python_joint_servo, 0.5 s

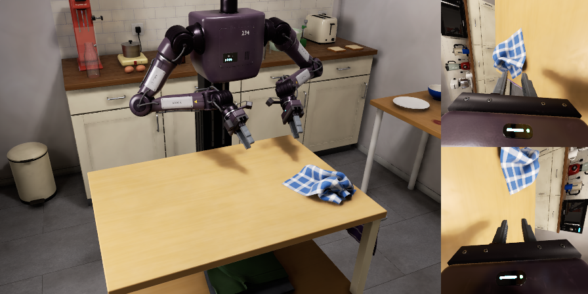R joints -8 37 -51 135 45 -54 -79, 426 -95 939, 79 15 -59, 60 0 80, 30. L joints -7 51 -47 136 28 -51 -58, 432 120 941, 80 -19 -56, -56 6 -82, 30. Torso joints 759. Base. Camera 1533 -733 1597, -80 38 -47, 42 91 0
right.servo_j([-0.142, 0.638, -0.882, 2.351, 0.789, -0.947, -1.379])
right.gripper.move(0.030)
left.servo_j([-0.119, 0.888, -0.815, 2.378, 0.497, -0.894, -1.018])
left.gripper.move(0.030)
torso.move(0.759)
base.move(0.000, 0.000, 0.000)

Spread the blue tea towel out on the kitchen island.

right.servo_j([-0.265, 0.220, -0.334, 2.297, -0.137, -1.220, -1.103])
right.gripper.move(0.033)
left.servo_j([0.059, 0.915, -0.459, 2.274, -0.648, -0.819, -0.203])
left.gripper.move(0.033)
